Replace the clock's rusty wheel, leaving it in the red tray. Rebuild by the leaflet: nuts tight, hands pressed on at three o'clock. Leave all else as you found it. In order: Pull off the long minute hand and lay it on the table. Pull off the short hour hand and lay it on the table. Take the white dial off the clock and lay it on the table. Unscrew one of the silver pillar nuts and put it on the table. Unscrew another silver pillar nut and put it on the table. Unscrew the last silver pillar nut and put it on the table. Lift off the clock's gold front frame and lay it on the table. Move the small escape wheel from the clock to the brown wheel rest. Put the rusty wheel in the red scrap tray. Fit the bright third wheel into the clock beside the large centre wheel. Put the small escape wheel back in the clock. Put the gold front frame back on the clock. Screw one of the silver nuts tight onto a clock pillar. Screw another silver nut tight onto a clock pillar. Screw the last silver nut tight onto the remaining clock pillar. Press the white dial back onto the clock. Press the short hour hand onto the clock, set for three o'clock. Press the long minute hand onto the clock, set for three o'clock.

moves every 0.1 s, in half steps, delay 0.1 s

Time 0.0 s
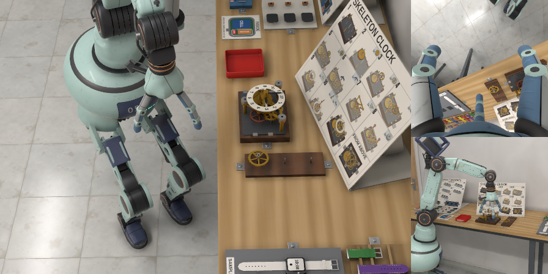C548 R466784524500600499586501551142t500418647i571541647m429541647e439702604

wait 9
R502498504500506500500t500501500i499500500m501500500
R518494520500536500500t500512500i490494500m510494500
R534490540502568501500
R545486552502588501500t500510499i491495499m509495499
R548484554502594501500t500507499i491495499m509495499
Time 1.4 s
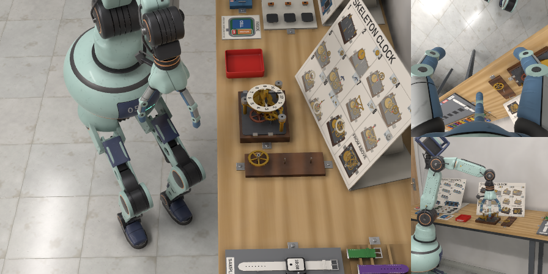C548 R472782531499600499600501509123t500430647i560535647m440535647e438700608

R548484554502598501500t500506500i490495500m510495500
R548484554503596502500t500506500i490494500m510494500
R545486552503590502500t500506500i489494500m511494500
R541488547502582501500t500507500i490494500m510494500
R523492527501548498500t500508500i490494500m510494500
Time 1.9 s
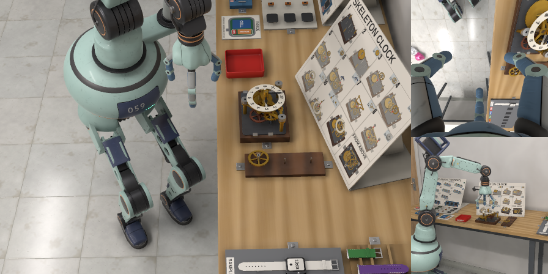C548 R484778545498600501576502435097t500439646i547527647m453527647e436699613

R507496507501518498500t500508500i490494496m510494496
Rt500509500i490494492m510494492
Rt500509500i488493487m512493487
Rt500511497i490494490m510494490
Rt500512492i490494494m510494494
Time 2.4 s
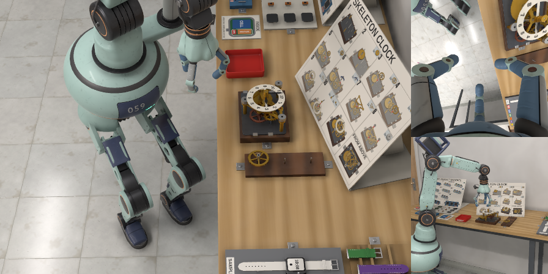C548 R486778547499600502565502424057t500454646i528516635m472516635e436699614

Rt500512489i491495498m509495498
Rt500512489i495497499m505497499 B500500501
Rt500510494i495497500m505497500 B501497506
Rt500508497i496497500m504497500 B502493515
R498500499t500506499i496498500 B504489524
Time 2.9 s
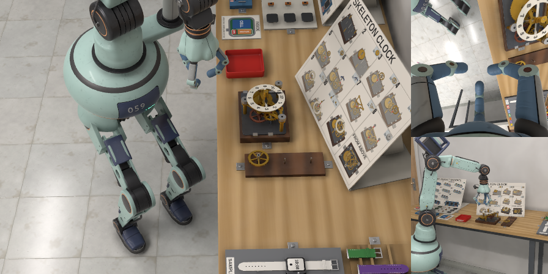C548 R486778547499600502566502425033t500472633i520511633m480511633e435699613

Rt500505500 B506485533
Rt500504500 B507482542
Rt500504499i497498498m503499498 B508479550
Rt500501500i500499500m501500500 B509476557
Rt500503499i496498498m504498498 B511473563
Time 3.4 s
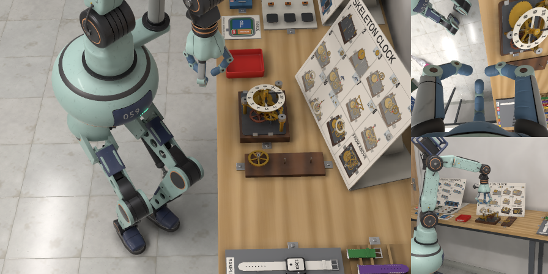C548 R491778548499600502577502436022t500479632i515509632m484509632e430699604

Rt500501501i501501501m499501501 B512470568
Rt500502501 B513468572
Rt500501500m498501501 B513468575
B514467579
B514467578
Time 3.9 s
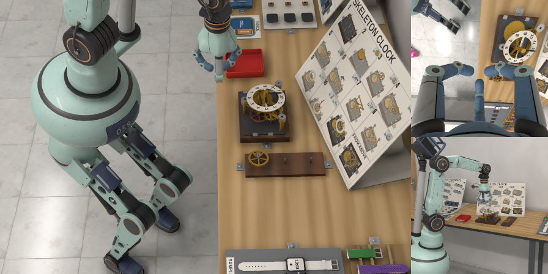C548 R498778552498600501592502460022t500481633i516509633m484509633e424699589

B514466579
B514466579
B513467576
B513468574
B512471568
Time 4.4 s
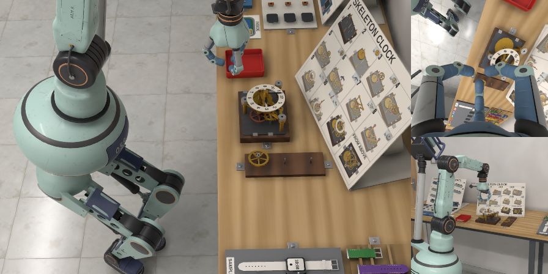C548 R505778558498600501599502489022t500481632i516510633m484509633e424699571

B511473563
B510476557
B508478551
B507481543
B505485534
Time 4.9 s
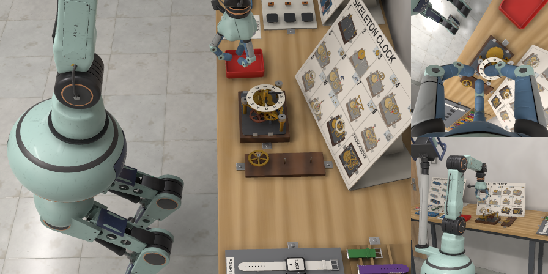C548 R509778563498600500599502511022t500481632i516510633m484509633e426699559

B504489526
B503493517
hold
hold
hold
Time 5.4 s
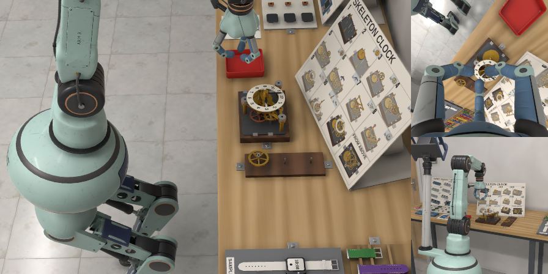C548 R511778566498600500598502518022t500481632i516510633m484509633e428699556

hold
hold
R521522487500506500500
R540544476499514497500
R555556469499518497500
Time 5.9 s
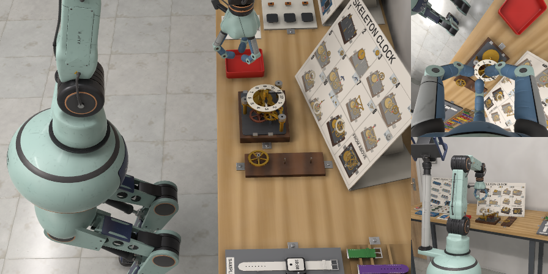C548 R513781564498600500599502515022t500481632i516510633m484509633e432700557

R560562465499520497500
R554558467499518497500
R545548473498516496500
R525528485
R508510496
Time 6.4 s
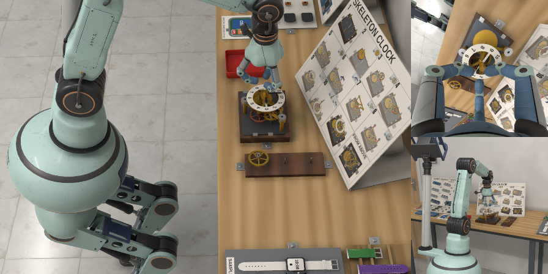C548 R528796556500600500600500498022t500481632i516510633m484509633e446705556

hold
hold
R499512502
R501526503
R502530501
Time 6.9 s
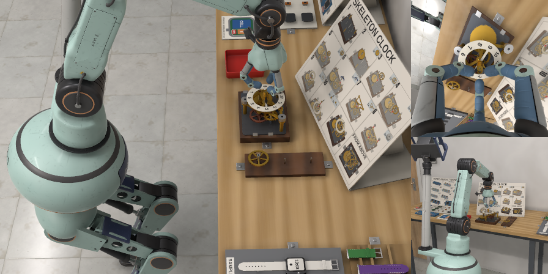C548 R528798556501600500600499498022t500481632i516510633m484509633e447705556

R500524500
R498512499
hold
R500500500
Rt500505500i496497500m504498500
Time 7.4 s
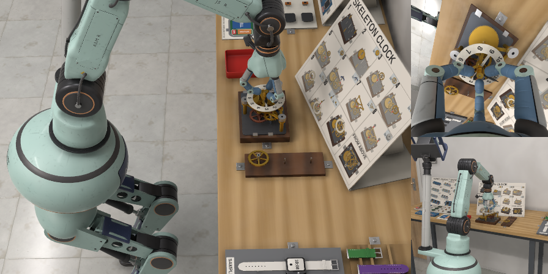C548 R528802556501600500600499498022t500481632i516510633m484509633e448706556

hold
Rt500505500i495497500m504498500
Rt500504500i495497500m504497500
Rt500504500i495498500m504497500
Rt500499500i500500499m504497500
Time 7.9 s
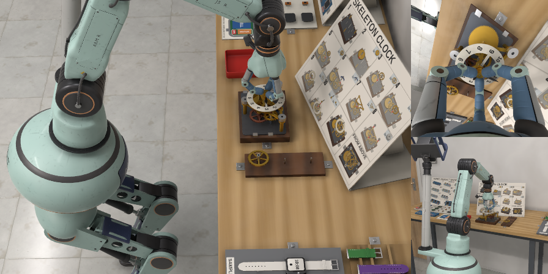C548 R528802556501600500600499498009t500488633i511506634m489506633e448706556

Rt500503498i493496495m506497496
Rt500512491i483490485m516491485
Rt500516488i479488480m520489480
Rt500514489i480489481m519490482
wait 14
R500492500
R498484499
R497474491t500516488i478487478m522488478
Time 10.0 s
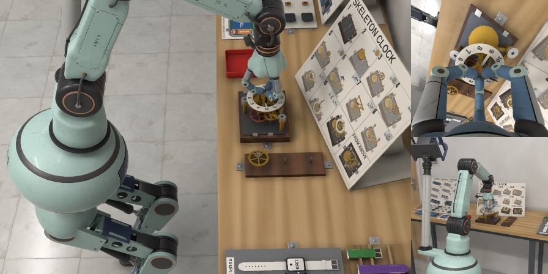C548 R528801556501600500600499498007t500489632i510506632m490506632e447705556

R492468476t500514490i480488482m520489481
R482476444
R471486418
R467494405
R467498403t500516488i478487478m522488478
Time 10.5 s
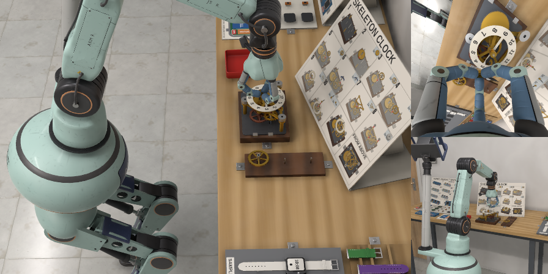C548 R522795539501600500600499499007t500489632i510506633m490506632e442703554

R466500400t500517486i475486475m524487475
R466502400t500519483i474485471m526486471
R466502400t500519484
R467500403
R466502400
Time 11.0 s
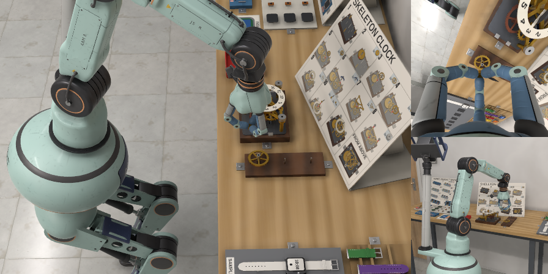C548 R514795514501600500600499499007t500489632i510506632m490506632e441703550

R468508401
R471532415
R477560431
R486584459
R496596485
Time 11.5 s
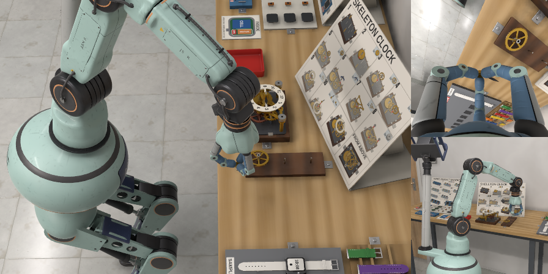C548 R506804491501600500600499499007t500489632i511506632m490506632e447706541

R499592497
R502580501
R501554503
R499532502t500515488i478487480m521488479
R500514500t500505496i491495494m508495494
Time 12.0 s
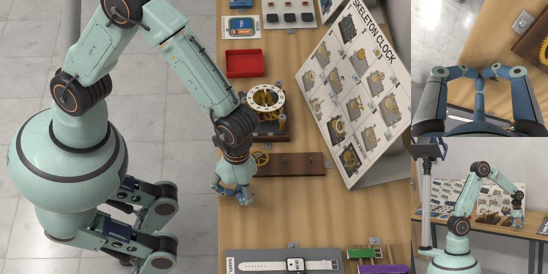C548 R506825490500600499600500499007t500489632i511506632m490506632e454711536

R500504500t500499500i501500500m499500500
Rt500497500i503502500m497502500
R500500500t500495500i505503500m496503500
Rt500494500i505503499m495503499
Rt500496501i503502500m496502500
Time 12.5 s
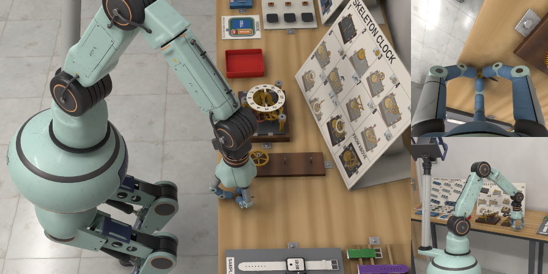C548 R506826490501600499600499499017t500484632i515508633m486508632e454711536

Ri501501500m498501500
hold
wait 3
R500468500501498498500t500499500i501501500m499501500
R500434500501494498500
R499412502500488500500
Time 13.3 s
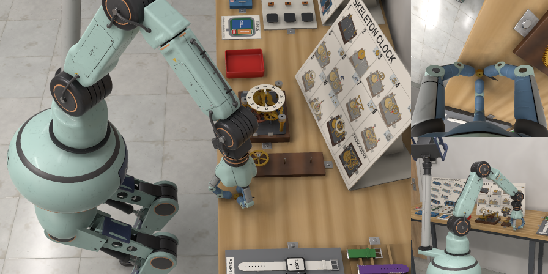C548 R506819490501600499600499501022t500481633i516509632m484509632e451709538

R501404506500484500500
R509408526502484501500
R517424550501484503500
R526452573499482502500
R532480589500482500500
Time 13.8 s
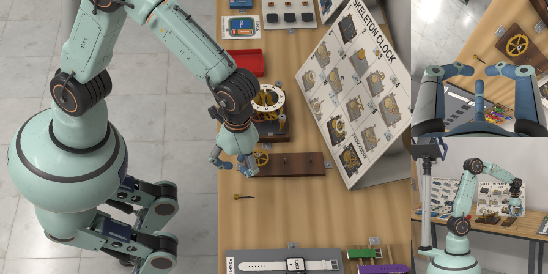C548 R508798498501600499599499515023t500481633i517510632m483510632e442704547

R534496596502484501500
R533500597502484501500
R534500600501482498500
R533500597501482498500
R533502597502484501500
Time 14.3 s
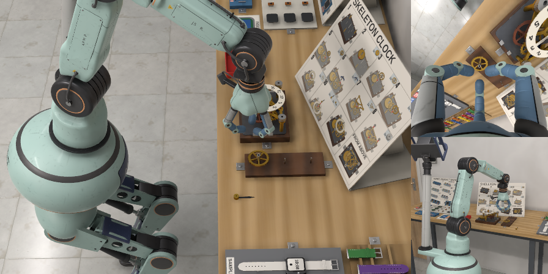C548 R517796525501600499595500531023t500481633i517510633m483510632e441703553

R533502597502484501500
R533502597503484499500
R532506592503484499500
R526514573501486498500
R518526548501490498500
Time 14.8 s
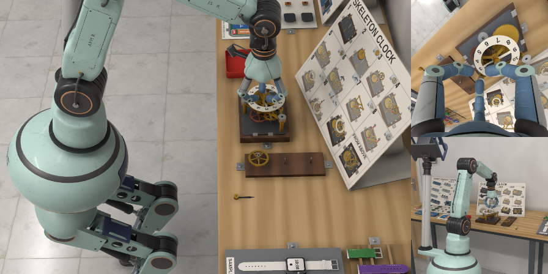C548 R526797551501600499589500545023t500481633i517510633m483510632e446705556

R509532523
R503534507
R499522502
hold
hold
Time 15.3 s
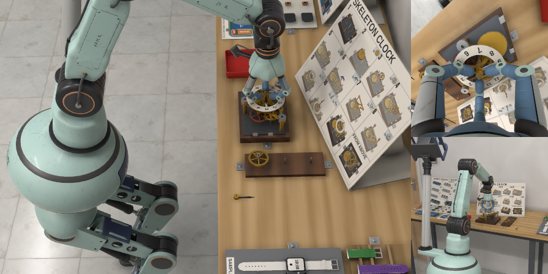C548 R528804556501600499588499548023t500481633i517510633m483510632e449706556

Rt500505500i496497500m504498500
hold
Rt500505500i496498500m504498500
Rt500504500i496498500m504497500
Rt500504500i496498500m504497500
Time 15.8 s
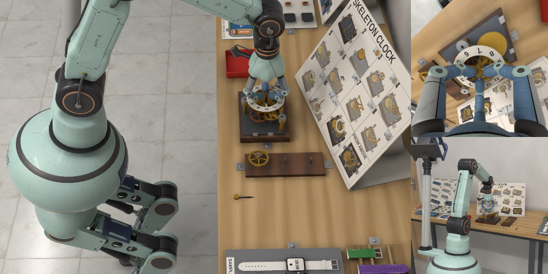C548 R528804556501600499588499548013t500486633i513507633m487508632e449706556

Rt500504500i496498500m504497500
Rt500500499i499500499m501499499
Rt500508494i489494491m511493491
Rt500516487i480488480m521488480
Rt500521482i475485472m526485472
Ri475486473
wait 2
R500492500
R500484500
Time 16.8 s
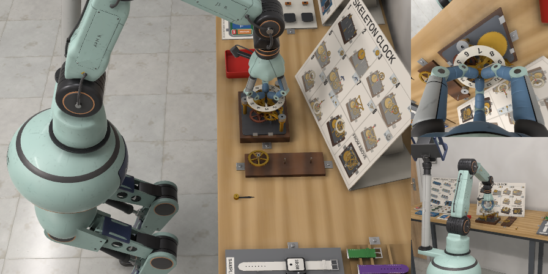C548 R528803556501600499588499548007t500489632i510506632m490507632e448706556

R500474500
R501468496
R497468469
R494472441
R491482414
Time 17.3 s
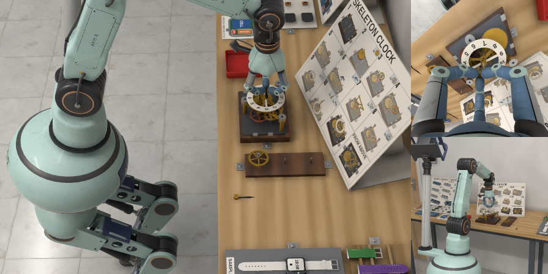C548 R527796549501600500588499548007t500489632i510506632m490507632e445704555

R489494398
R490500394
R489500391
R489500391
R487500390499500502500
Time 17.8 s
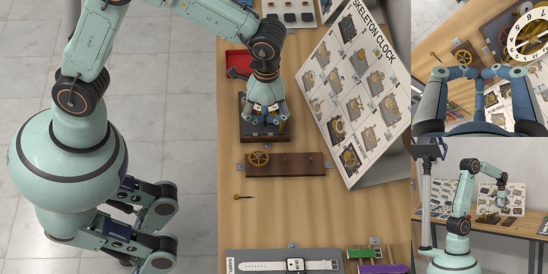C548 R524795517501600500588499548007t500489632i510506632m490507632e447705549

R487502390
R489502391
R488500393
R488506396498500499500
R492530405
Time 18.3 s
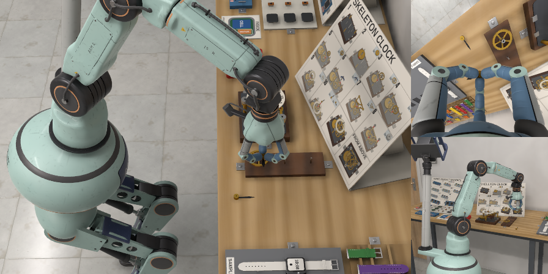C548 R521796488501600500588499548007t500489632i510506632m490507632e453710539

R492556420
R495582453i475485474m526484471
R498598482
R499596497
R500582500
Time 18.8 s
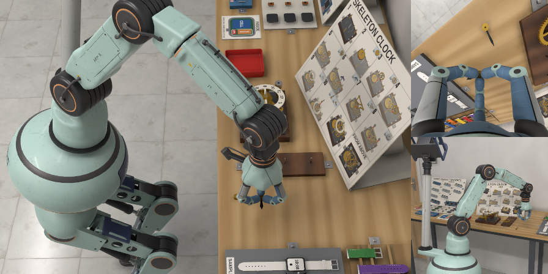C548 R520819479501600500588500548007t500489632i510506632m490506632e460717529

R502558501
R501534503500498500500t500516487i480488481m521487479
R499516502t500506496i492495495m508495494
R500504500t500499500i501500500m499500500
Rt500497500i503502500m497502500
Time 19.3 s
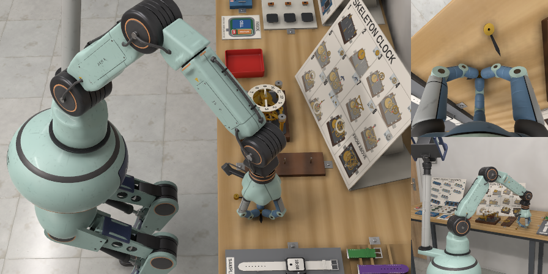C548 R520826479501600500587500549007t500489632i510506632m489506632e463720527

Rt500495500i505503500m496503500
Rt500494500i505503500m495503500
Rm497501500
Rt500498500
Ri501500500
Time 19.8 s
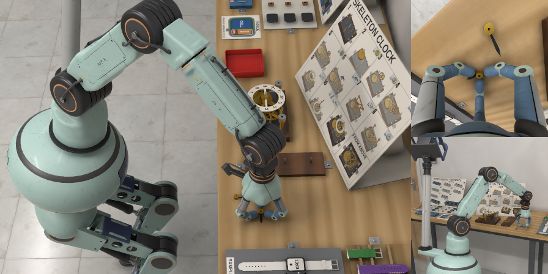C548 R520826479501600500587500549020t500482632i516509632m484509632e463720527

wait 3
R500466500500504500500t500497500i503502500m497502500
R500430500500508500500
R499408502500512500500t500497500
R500402507500514500500
R504410529500514500500
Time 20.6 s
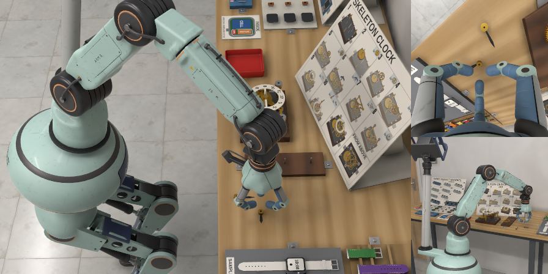C548 R520810479501600499591499542027t500479633i518511632m481511632e457714532

R506426555500516500500
R509454583502516501500
R510482599502516501500
R512496604502516501500
R512500607500516500500
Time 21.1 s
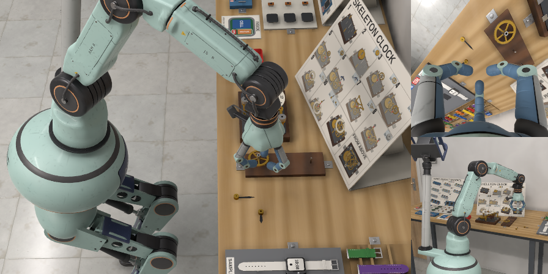C548 R522797499501600499596499528027t500478633i519511632m481511633e450708544

R512500604500516500500
R510500606502516501500
R512500604502516501500
R513502603503514499500
R513500605503514499500
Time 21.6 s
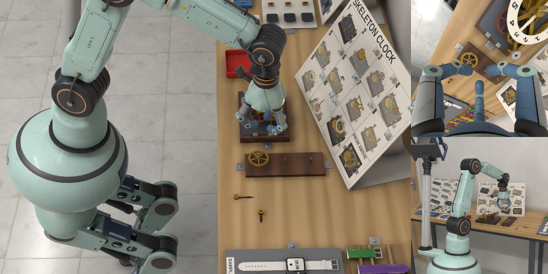C548 R525797528501600499599499513027t500478633i519511632m481511633e446705552

R510502606502516501500
R510506599500516500500
R509512586501514498500
R505524554503508499500
R503534521
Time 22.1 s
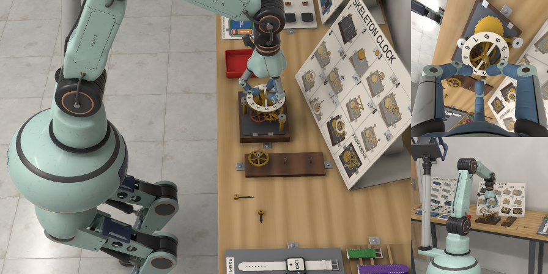C548 R528799554501600499600499499027t500478633i519511632m481511633e447705556

R502540504
R500536500
R500522500
hold
hold
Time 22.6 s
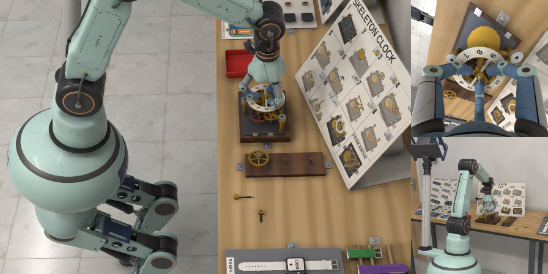C548 R528807556501600500600499499027t500478633i519511632m481511633e450706556

Rt500506500i496497500m504498500
hold
Rt500505500m504498500
Rt500504500i496498500m504497500
Rt500503500i496498500m504497500
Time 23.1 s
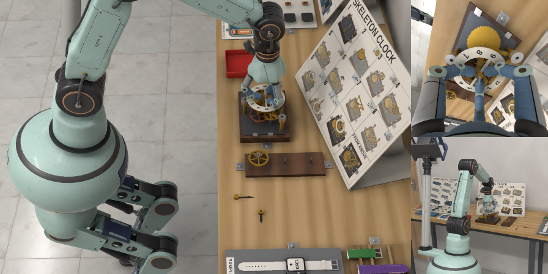C548 R528807556501600500600499499017t500485633i515508633m485509633e450706556

Rt500504500i496498500m504497500
Rt500499500i496497500m505497500
Ri495497500
R498502499m505496499
Ri495496499m501499499
Rt500503498i496497496m504497496
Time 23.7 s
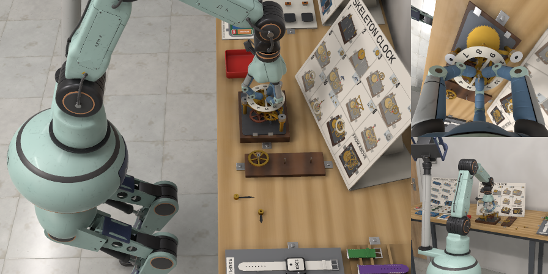C548 R528806556501600500600499499011t500484633i511507634m489507634e450706556

Rt500508495i491494492m509494492
Rt500511493i486491488m515491488
Ri486491488m515491488
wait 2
R497494501
R497484501
R498472499
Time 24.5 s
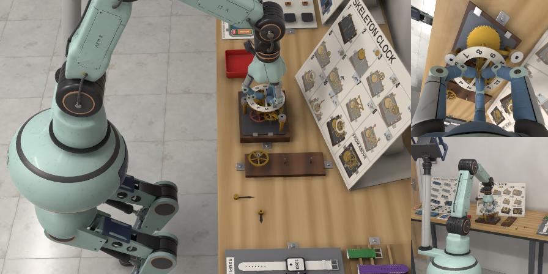C548 R528806556501600500600499499008t500487632i509507632m491507633e449706556

R499466502
R501462506
R506464516
R517472546
R528482580
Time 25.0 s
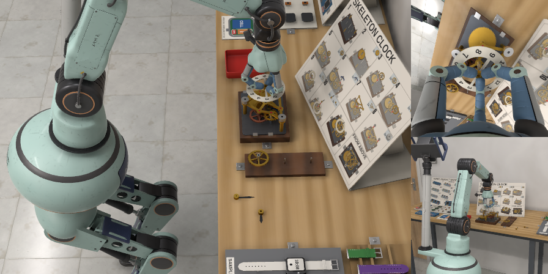C548 R529797558501600500600499499008t500487632i509507632m491507632e448705557

R535492598
R535500601
R534502600500500500500
R535500601
R537500602
